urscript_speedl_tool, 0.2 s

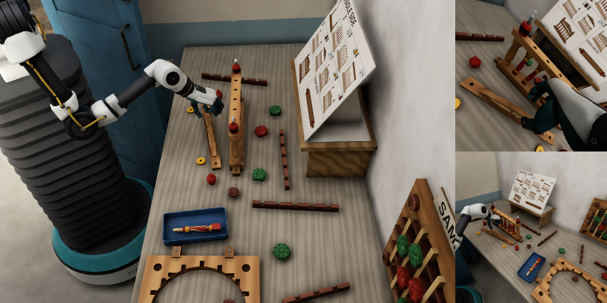R -130 919 1048, 0 100 0, 98 0 20, 40, tips 15 19 124, 24 74 125, 6 75 125, -10 40 66, -22 39 60. Base. Camera 1024, -5 73 68, 100 6 0

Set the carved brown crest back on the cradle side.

speedl(in_tool([-0.009, 0.001, 0.074, 0.01, 0.03, 0.13]), a=5)
rq_move(148)
set_thumb([0.000, 0.000, 0.000])
set_index([0.000, 0.000, 0.000])
set_middle([0.000, 0.000, 0.000])
set_ring([0.000, 0.000, 0.000])
set_little([0.000, 0.000, 0.000])
set_base([0.000, 0.000, 0.00])
